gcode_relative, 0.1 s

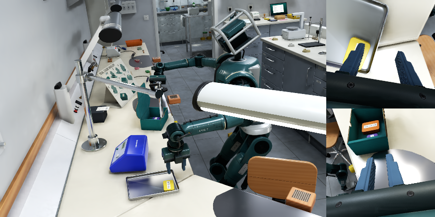R 539 -233 1015, 13 84 -53, 99 -15 1, 20. L 381 600 945, 5 -21 -98, -95 -31 2, 55. Base. Camera 300 1735 1715, 9 -92 -39, -99 -6 -8

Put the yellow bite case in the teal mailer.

T2 G91 G1 X10.0 Y12.9 Z-5.5 A0.1 B0.3 C-2.2 S55.4
